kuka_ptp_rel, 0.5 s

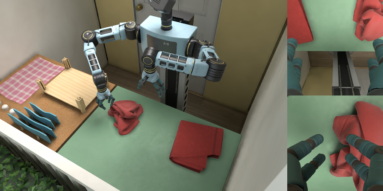R joints 82 59 -103 108 -100 69 77, 446 -235 109, 4 6 -100, -90 44 -1, 34, tips 19 -25 131, 19 25 131, -19 25 131, -19 -25 131. L joints 111 35 -87 108 -69 98 -15, 402 87 372, 0 0 -100, 0 -100 0, 112, tips 19 66 131, 19 -66 131, -19 -66 131, -19 66 131. Torso joints 744. Base. Camera 1150 541 1282, -56 -38 -74, -51 86 -6

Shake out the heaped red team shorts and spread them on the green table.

R: PTP_REL {A1 -0.73, A2 -1.40, A3 0.57, A4 -3.47, A5 3.22, A6 -3.56, A7 -23.41}
R: GRIP(34.6)
L: PTP_REL {A1 -0.08, A2 0.04, A3 -0.06, A4 0.10, A5 -0.09, A6 -0.10, A7 0.03}
SET_torso({t1 1.0})
